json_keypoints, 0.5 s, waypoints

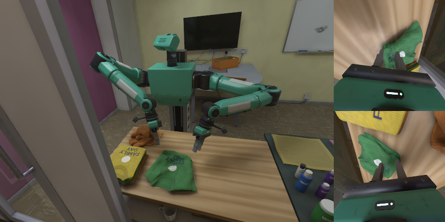R 566 37 907, 31 25 -92, -84 -37 -39, 35. L 569 251 901, 32 -25 -91, 84 -37 40, 33. Base. Camera 1183 315 1458, -83 -28 -48, -28 96 -7
{"right": {"points": [527.9, 6.4, 1017.0, 588.8, 46.7, 917.9, 542.5, 26.6, 896.5]}, "left": {"points": [530.7, 281.0, 1010.4, 591.4, 241.3, 911.2, 547.1, 260.6, 890.4]}, "base": [0.0, 0.0, 0.000]}

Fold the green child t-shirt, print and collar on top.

{"right": {"points": [583.0, -7.3, 1044.6, 627.8, 32.4, 937.0, 588.7, -2.9, 921.7]}, "left": {"points": [585.6, 292.6, 1031.5, 631.7, 252.6, 924.5, 592.2, 288.3, 908.6]}, "base": [-0.1, 0.0, 0.000]}
